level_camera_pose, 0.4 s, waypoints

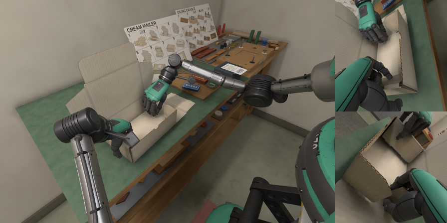R -57 461 534, -15 99 2, -64 -8 -76, 4, tips 19 40 121, 20 60 124, 4 57 125, -13 56 122, -28 57 109. L -142 423 319, -6 100 0, -27 -2 -96, 28, tips 15 -18 124, 15 -80 125, 6 -43 69, -10 -40 63, -21 -39 57. Base. Camera 477, -1 65 76, 100 1 0
R486615383485599502436492424004t500500500i500500500m500500500r500500500l500500500 L464606330494600500473498404028t500500500i500500500m500500500r500500500l500500500 B500500500

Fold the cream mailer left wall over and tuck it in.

R486621384487599503436494423006t497498501i501499500m500499500 L463607332498600499452498412016t500493499i501510499m500499497r500500497l500498496
